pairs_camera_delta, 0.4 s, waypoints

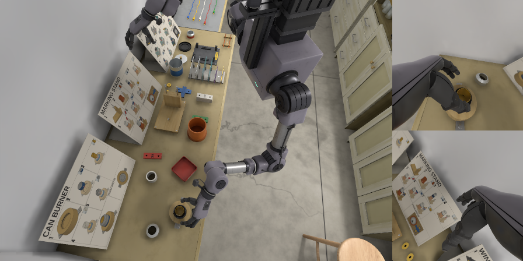R -271 -431 1097, -2 48 88, -95 26 -16, 96, tips 15 -12 123, 26 105 124, 5 106 125, -16 106 122, -40 102 103. L -54 356 964, -71 34 61, -9 -91 40, 75, tips 15 -2 125, 25 -92 125, 5 -92 125, -11 -40 66, -27 -38 59. Base. Camera 1108, 2 -48 -88

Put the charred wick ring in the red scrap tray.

R: position x=+0 y=+0 z=-1 rotation rx=+0.1 ry=+0.0 rz=+0.0 | L: position x=+19 y=-6 z=+9 rotation rx=+0.3 ry=-1.4 rz=+0.4 grip=+1 thumb thumb_x=+0 thumb_y=+1 thumb_z=-1 index index_x=+0 index_y=+0 index_z=+0 middle middle_x=+0 middle_y=+0 middle_z=+0 ring ring_x=+0 ring_y=+0 ring_z=+0 little little_x=+0 little_y=-1 little_z=+0 | base forward=+0 left=+0 turn_left=+0.0
